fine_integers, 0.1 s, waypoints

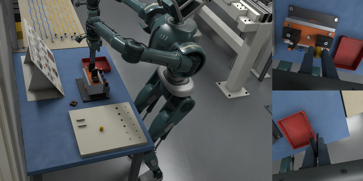R 390 -342 214, 1 0 -100, -14 -99 0, 5. L 450 -70 185, 0 0 -100, 0 -100 0, 17. Base. Camera 821 1250 1155, -34 -68 -65, -93 34 13
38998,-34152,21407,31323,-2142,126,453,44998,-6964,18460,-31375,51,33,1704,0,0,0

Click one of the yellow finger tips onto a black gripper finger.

38978,-34175,21379,31321,-2143,125,0,45065,-7038,18160,-31382,112,31,0,-8,-6,-2
